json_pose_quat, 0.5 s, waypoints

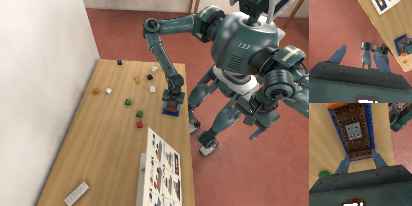R 380 -44 37, 0 0 -100, -69 72 0, 62. L 357 298 304, 1 -1 -100, -1 -100 1, 82. Base. Camera 782 373 815, -34 -51 -79, -84 54 2
{"right": {"position": [0.380, -0.044, 0.037], "rotation": [0.001, -0.373, 0.928, -0.001], "gripper": 0.062}, "left": {"position": [0.357, 0.298, 0.304], "rotation": [0.003, 1.000, -0.004, 0.003], "gripper": 0.082}, "base": [0.000, 0.000, 0.000]}

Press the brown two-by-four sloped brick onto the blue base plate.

{"right": {"position": [0.379, -0.044, 0.029], "rotation": [0.002, -0.374, 0.928, -0.001], "gripper": 0.053}}
